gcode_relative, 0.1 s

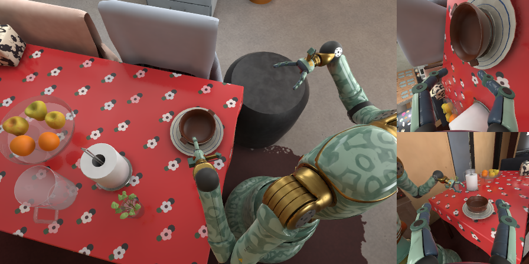R 350 -86 264, 4 100 -7, 100 -5 -9, 83, tips 0 -50 96, 0 49 97. L 341 251 140, 78 -22 -59, -54 24 -81, 39, tips 0 25 96, 0 -25 97. Camera 80 382 959, 33 -19 -92, -52 -85 -1

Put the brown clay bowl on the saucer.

T2 G91 G1 X0.5 Y8.2 Z6.9 A-0.3 B-0.8 C0.0 S39.4
